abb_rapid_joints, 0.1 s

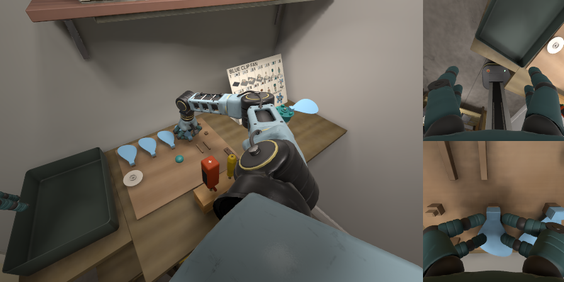R joints 48 72 -61 70 78 -67 -64, 483 -558 826, 14 -8 -99, 48 88 0, 22, tips 19 -19 109, 19 19 109, -19 19 109, -19 -19 109. L joints 106 18 -92 77 -76 96 -31, 510 46 1079, 0 0 -100, 0 -100 0, 112, tips 19 66 131, 19 -66 131, -19 -66 131, -19 66 131. Torso joints 700. Base. Head -62 45. Camera 92 -74 1403, 33 -62 -71, -88 -47 0
T_ROB_R: MoveAbsJ [48.2,71.9,-61.0,69.7,78.4,-67.1,-64.3], vmax, fine, tool0;
T_ROB_R: g_MoveTo 21.9;
T_ROB_R: Set_thumb [18.5,-18.8,108.8];
T_ROB_R: Set_index [18.6,19.3,108.8];
T_ROB_R: Set_middle [-18.6,18.5,108.8];
T_ROB_R: Set_ring [-18.6,-18.5,108.9];
T_ROB_L: MoveAbsJ [105.8,17.9,-92.0,76.8,-76.0,96.2,-30.6], vmax, fine, tool0;
T_ROB_L: g_MoveTo 111.7;
T_ROB_L: Set_thumb [18.6,66.1,131.0];
T_ROB_L: Set_index [18.6,-66.1,131.0];
T_ROB_L: Set_middle [-18.6,-66.1,131.0];
T_ROB_L: Set_ring [-18.6,66.1,131.0];
Set_torso [700.2];
Set_base [0.0,0.0,0.0];
Set_head [-62.0,44.9];

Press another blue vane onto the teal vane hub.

T_ROB_R: MoveAbsJ [48.1,71.9,-61.1,69.6,78.3,-66.9,-64.3], vmax, fine, tool0;
T_ROB_R: g_MoveTo 21.8;
T_ROB_R: Set_thumb [18.5,-18.6,108.2];
T_ROB_R: Set_index [18.6,19.0,108.8];
T_ROB_R: Set_middle [-18.6,19.0,108.6];
T_ROB_R: Set_ring [-18.6,-18.6,108.8];
Set_base [0.0,0.1,0.0];
